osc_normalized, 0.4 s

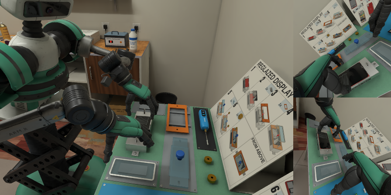R 484 -280 120, 1 0 -100, 70 72 1, 96, tips 15 -12 123, 21 106 124, 4 106 125, -13 107 122, -28 104 102. L 489 -72 92, 2 -1 -100, -100 1 -2, 72, tips 15 -3 124, 24 -90 126, 6 -90 126, -10 -41 66, -22 -39 59. Base. Camera 595 -656 513, -12 85 -51, 99 15 1

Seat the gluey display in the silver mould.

[0.000, 0.000, 0.000, 0.000, 0.000, 0.000, -1.00, 0.000, 0.000, 0.000, 0.000, 0.000, 0.000, 0.000, 0.000, 0.000, 0.000, 0.000, 0.000, 0.000, 0.000, 0.000, 0.027, 0.018, -0.056, 0.164, 0.119, -0.014, 0.00, 0.000, -0.083, 0.000, 0.000, 0.068, 0.000, 0.000, 0.083, 0.000, 0.000, 0.000, 0.000, 0.000, 0.000, 0.000, 0.000, 0.000, 0.000]
